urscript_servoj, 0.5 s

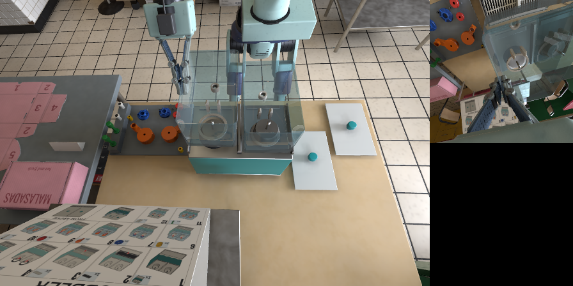R joints 44 10 3 110 28 42 -58, 476 -273 363, 48 1 -88, 2 100 3, 2. Torso joints 349. Base. Camera 827 -144 780, -41 -8 -91, -4 100 -7
servoj([0.7749, 0.1732, 0.0554, 1.9149, 0.4907, 0.7375, -1.0119])
rq_move(251)
set_torso([0.349])
set_base([0.000, 0.000, 0.0000])

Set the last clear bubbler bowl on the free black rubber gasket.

servoj([0.8317, 0.2167, 0.1115, 1.9537, 0.5280, 0.6746, -1.0666])
rq_move(255)
